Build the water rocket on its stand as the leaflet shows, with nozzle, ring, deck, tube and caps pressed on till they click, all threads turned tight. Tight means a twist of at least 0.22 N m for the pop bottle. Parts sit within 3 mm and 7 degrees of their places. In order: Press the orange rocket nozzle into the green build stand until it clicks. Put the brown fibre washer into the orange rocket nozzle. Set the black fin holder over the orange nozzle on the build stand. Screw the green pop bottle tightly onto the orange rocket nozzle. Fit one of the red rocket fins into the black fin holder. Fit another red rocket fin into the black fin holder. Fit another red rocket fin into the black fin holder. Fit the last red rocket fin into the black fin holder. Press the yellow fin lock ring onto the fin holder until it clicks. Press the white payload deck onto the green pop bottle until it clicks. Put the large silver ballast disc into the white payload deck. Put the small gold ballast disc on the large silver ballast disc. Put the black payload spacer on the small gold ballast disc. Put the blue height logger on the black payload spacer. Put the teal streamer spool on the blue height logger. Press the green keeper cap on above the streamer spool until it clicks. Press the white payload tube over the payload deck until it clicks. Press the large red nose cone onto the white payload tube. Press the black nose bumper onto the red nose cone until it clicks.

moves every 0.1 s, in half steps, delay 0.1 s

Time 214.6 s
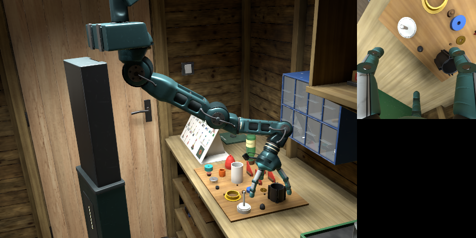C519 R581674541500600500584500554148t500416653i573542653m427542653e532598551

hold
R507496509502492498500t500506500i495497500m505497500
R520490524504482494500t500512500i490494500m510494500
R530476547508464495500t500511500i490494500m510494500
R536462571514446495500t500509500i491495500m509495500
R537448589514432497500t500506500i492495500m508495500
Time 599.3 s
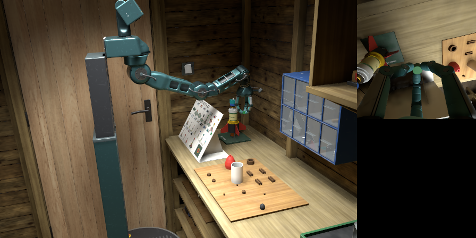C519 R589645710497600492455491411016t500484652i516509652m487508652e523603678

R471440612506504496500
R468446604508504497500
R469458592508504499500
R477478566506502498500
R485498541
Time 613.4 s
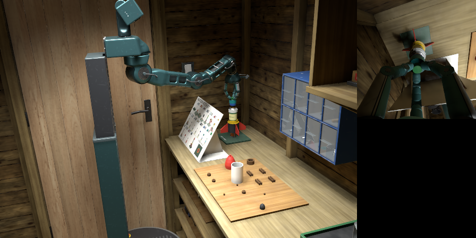C519 R578634747499600500451500413017t500484653i516510653m486508653e517595696

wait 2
R500498496
R503498492
R502494494
R500492498
R500492500
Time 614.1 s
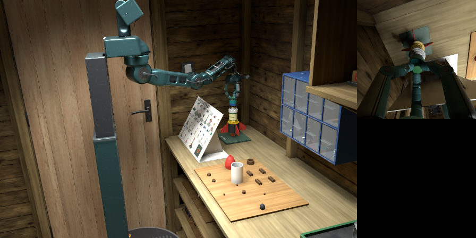C519 R578634746499600500451500413017t500484653i516509653m487508653e517595696

Rt500509496i488493494m512494494
Rt500511495i486492493m513493493
Ri485491492m515492492
Rt500509496i489493494m511494494
R498496498t500503499i496498498m504498498
R498498498t500499500i501500500m499500500
Rt500499500i501501500m499501500
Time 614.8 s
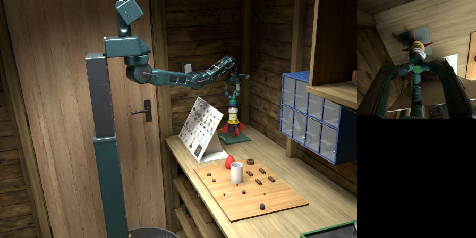C519 R579634746499600500451500413018t500483653i516510653m486508653e517595696

R498500500t500498500i502501500m498501500
Ri502501500m498501500
Rt500495500i504503500m494503500
Rt500494499m494504499
hold
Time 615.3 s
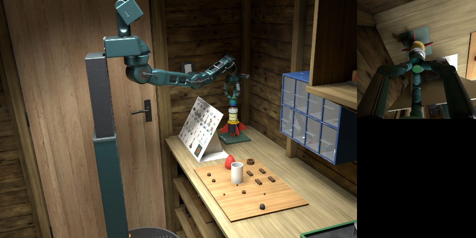C519 R578634746500600500451500413027t500479653i520512653m482510653e517595696

hold
R498502498
hold
hold
hold
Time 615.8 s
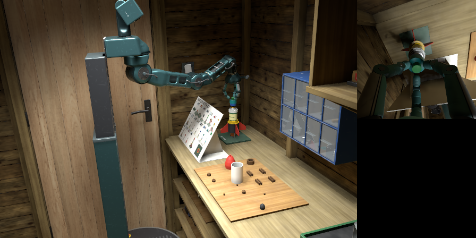C519 R578634745499600500451500413034t500475652i522513653m478513652e517595696

R502476498t500494500i505503499m495503500
R504454494t500488500i510506499m490506500
R512454475500504500500t500484500i514508499m486508500
R524470452500506500500t500483500i515509500m485509500
R536496421500508500500t500487500i512507500m488507500
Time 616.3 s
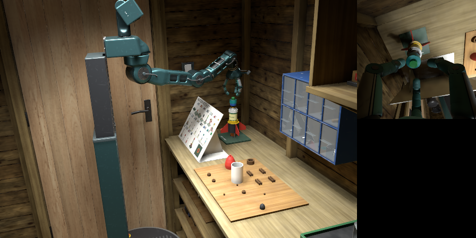C519 R580626742500600500449500414060t500461652i533519652m467519652e518592695

R544522397498512500500
R543540383498514502500
R538544379500512502500
R532546376500512500500
R524546376498514500500
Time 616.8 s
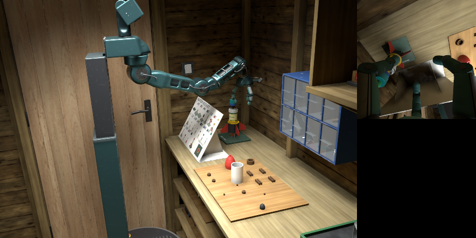C519 R591634712499600500440499420081t500451652i542524652m458524652e523600680

R516546375498514502500
R510546372498512502500
R502546372500512500500
R494544373500514500500
R486544372498514500500
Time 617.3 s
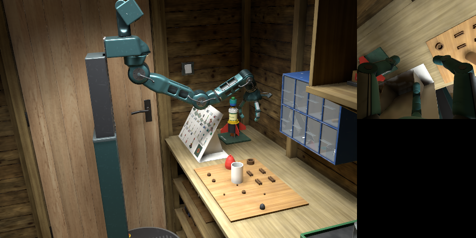C519 R594647677499600500431499428081t500451652i542524652m458524652e522613660

R480542376498514500500
R470544377500514500500
R464542379500514500500
R455542380500514500500
R449542382500514500500
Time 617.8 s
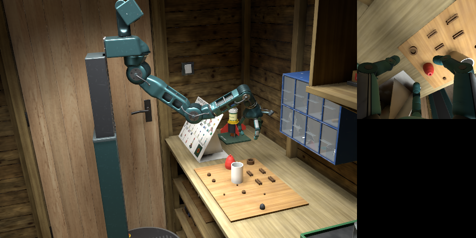C519 R586659643499600500421499438081t500451652i542524652m458524652e514625643

R441540385500514500500
R432538392500514500500
R430538402498514500500
R431534414498514500500
R445524437500510500500
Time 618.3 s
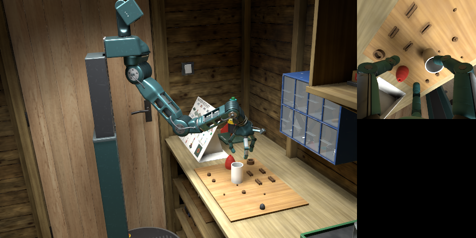C519 R569670613500600500414500449081t500451652i542524652m458524652e499636629

R463514461500506502500
R482508480
hold
R500500502500500500500
hold
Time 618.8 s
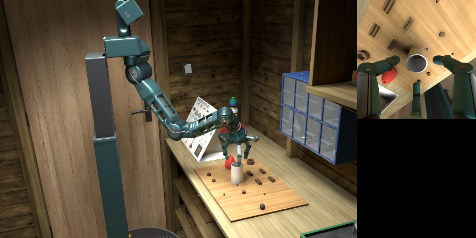C519 R561673605499600500412500453081t500451652i542524652m458524652e493640626

hold
hold
hold
R502516500t500505500i496498500m504498500
R500530500
R500538500t500505500i496498500m504498500
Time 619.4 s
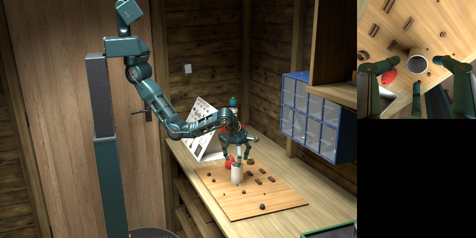C519 R562675605499600500412500453077t500453652i541524652m459523652e492640626

R500538500t500505500i496498500m504498500
R500532500t500505500i496498500m504498500
R500524500t500505500i496498500m504498500
R500512500t500505500i496498500m504498500
Rt500505500i496498500m504498500
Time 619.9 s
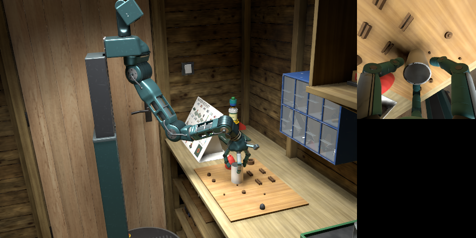C519 R562683605499600500412500453064t500461652i535520652m465520652e490642628

Rt500505500i496498500m504498500
R498500500t500505500i496498500m504498500
Rt500505500i496498500m504498500
R500500500t500501500i499500500m501500500
R500498500t500505498i493496498m507496498
R502482502t500510496i487492495m513492495
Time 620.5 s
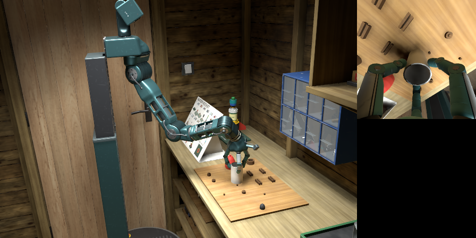C519 R561683605500600500412500453054t500467653i532518652m469518653e490642628

R505464508t500514495i483490494m517490494
R518452530500496500500
R532448553500490502500
R544444578498486502500
R550444598498484500500
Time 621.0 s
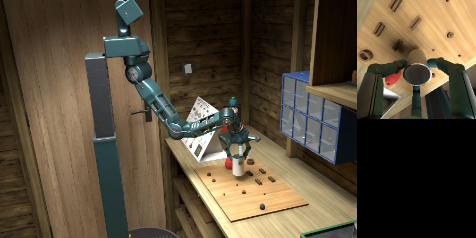C519 R565674611499600500414499450051t500468652i530517652m470517652e495639629

R548446608500482500500
R543444610502482502500
R537444609500484500500
R533444611500484500500
R531442613502484500500
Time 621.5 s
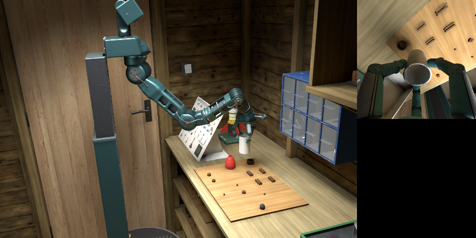C519 R578658640499600499423498437051t500468652i530517652m470517652e507632640

R529440615502484500500
R523440614500486500500
R519440612500486500500
R517442612500486498500
R515442614502486498500
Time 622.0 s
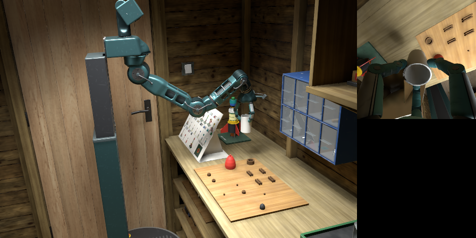C519 R585642672498600499433498426051t500468652i530517652m470517652e518619656

R513440615502486500500
R509440615502486500500
R505442615502486498500
R499440614502486498500
R491440614500486500500
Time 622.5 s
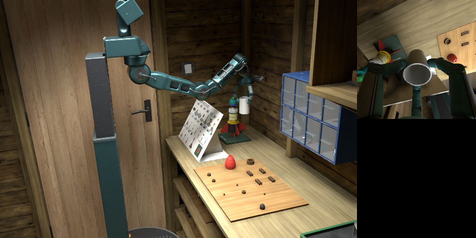C519 R588626704499600499444499417051t500468652i530517652m470517652e524602673

R485440615500488500500
R477442613502488498500
R471448606502488498500
R469470590502488498500
R470492570502490498500
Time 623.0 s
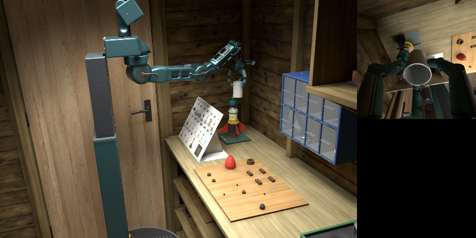C519 R583610735499600499454499411051t500468652i530517652m470517652e523580691

R481516541
R492528519500498500500
R500522506
R500508500
hold
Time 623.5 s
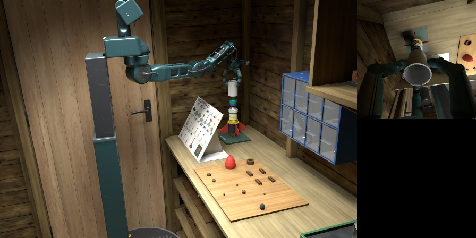C519 R579613746499600499458499409051t500468652i530517652m470517652e520579697

hold
hold
hold
R502498500
hold
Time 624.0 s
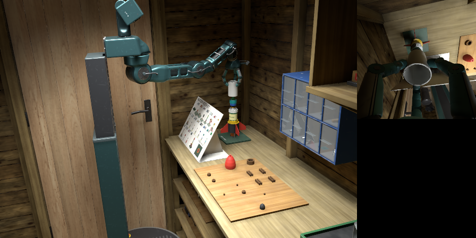C519 R579613745499600500458499409051t500468652i530517652m470517652e520580697

hold
hold
R502510502
R502522502
R502526502
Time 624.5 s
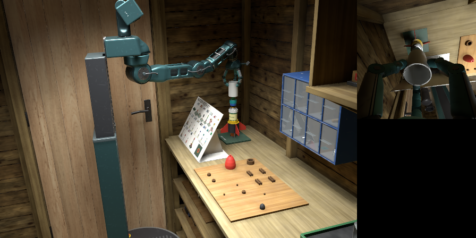C519 R579615746499600500458499409051t500468652i530517652m470517652e520579697

R502526502
R500544500
R498562498
R500568498
R500564500
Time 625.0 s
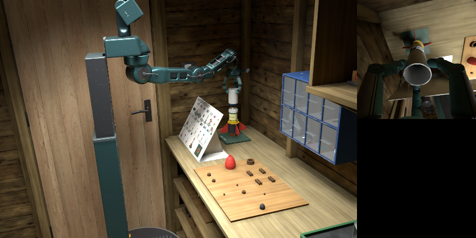C519 R579627746499600500458499409051t500468652i530517652m470517652e519587696

R498548498
R498528498502500498500
R498510498
R498504498
R500504500
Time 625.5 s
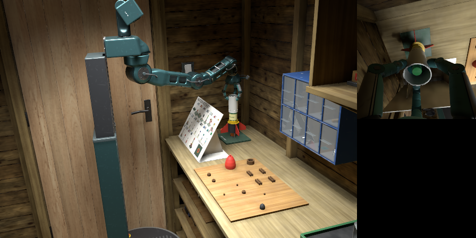C519 R579636745500600501458501409051t500468652i530517652m470517652e517595695

hold
Rt500515495i480489493m520488492
R500504500t500525490i469483485m531482484
R500506500t500529487i465480481m535479480
R500514500i465480480
R500522500m535479480
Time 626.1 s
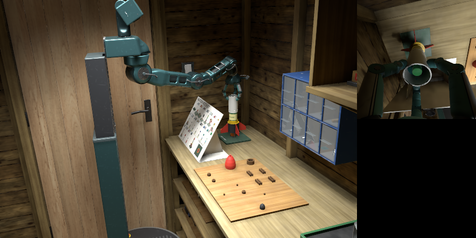C519 R579636746500600501458501409050t500469652i529517651m470517651e517595695

R500534500
R500544500i466481481
R500550500
R500550498
R500542498
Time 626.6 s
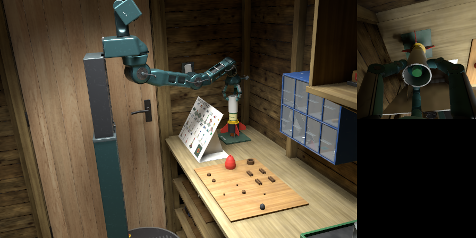C519 R579637746502600502458503409049t500469652i529517651m471517651e517595695

R500530500
R502520500
R502512500
R500512498
R498512498
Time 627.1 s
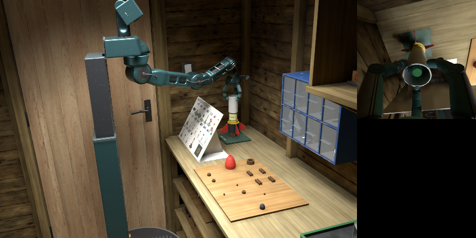C519 R579636746501600501458501409049t500469652i529517651m471517651e517595695

hold
hold
R500502500
R500494500
R500492500
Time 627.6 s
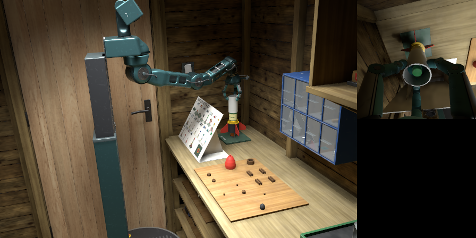C519 R579636745500600501458501409049t500469652i529517651m470517651e517595695

hold
hold
hold
R500496500t500515495i481489493m519489493
R500500500t500499500i499500500m501500500
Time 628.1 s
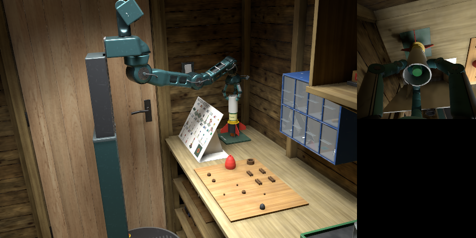C519 R579636746500600501458501409050t500469652i529517651m470517651e517595695

Ri501500500m499500500
Rt500499500i501500500m499501500
Rt500499500i501500500m499501500
Rt500498500i501501500m499501500
Rt500492500i506503500m495503500
Rm495503500
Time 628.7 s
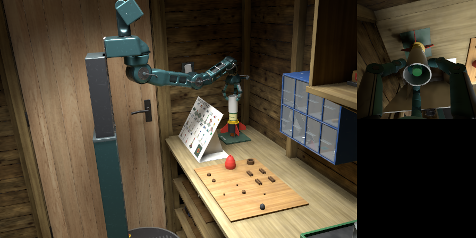C519 R579636746500600501458501409057t500464652i532519652m467519652e517595695

Ri504502500m497502500
R498502500
hold
hold
hold
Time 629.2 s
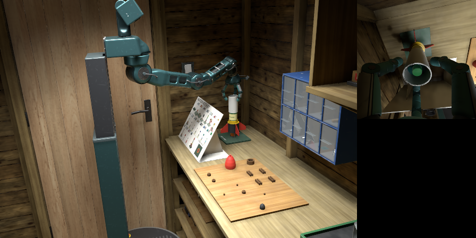C519 R579636746500600501458500409068t500458652i537521652m464521652e517595695

R500478500t500494500i505503500m495503500
R500454498t500489500i509505500m491505500
R502440494
R507442485
R517466463500502502500
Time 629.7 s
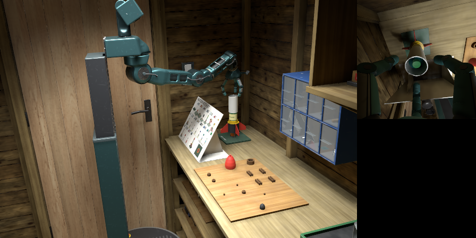C519 R579626745500600501458501409086t500448652i544526652m456525652e518591695

R525498440500506502500
R529530418498508500500
R530552400498508500500
R527564392500508502500
R519566387500508502500
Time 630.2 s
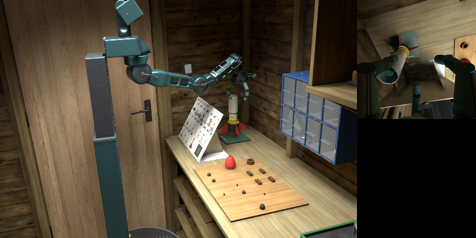C519 R586632724500600500453500412088t500447652i545526652m455526652e522597686

R509564386498508502500
R503562384498508500500
R495560385500510500500
R487560387500510502500
R479560388498508502500
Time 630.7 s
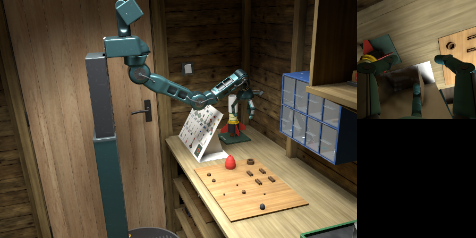C519 R587649692499600500446499416088t500447652i545526652m455526652e519615667

R469558387498508500500
R461556389500510500500
R452554392500510500500
R444552395500508500500
R436550401500508500500
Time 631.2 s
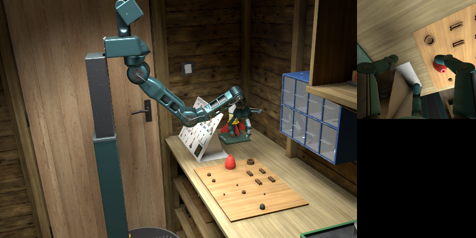C519 R577665662499600500439500421088t500447652i545526652m455526652e508632651

R431546410498508500500
R432540424498508500500
R446528446500506500500
R463516465500504502500
R481508482
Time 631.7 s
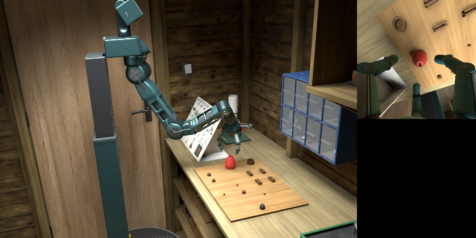C519 R560675641500600501434501425088t500447652i545526652m455526652e490645642

hold
hold
hold
hold
hold
R500518500t500505500i495497500m504497500
